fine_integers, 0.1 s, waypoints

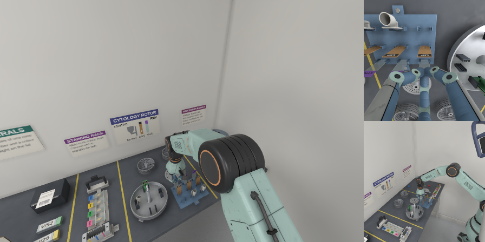R 550 190 84, 1 0 -100, 12 99 0, 0, tips 0 -8 146, 6 3 147, -8 5 146. Base. Head -5 30. Camera 65 202 720, 87 -8 -49, -9 -100 0
55024,19019,8381,1916,31281,-5,25,0,-763,14615,626,325,14678,-848,468,14625,0,0,0,-880,5168

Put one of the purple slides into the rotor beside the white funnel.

55021,19018,9902,1915,31281,-4,0,0,-270,14350,-256,-167,14192,-67,83,14254,0,0,0,-880,5168
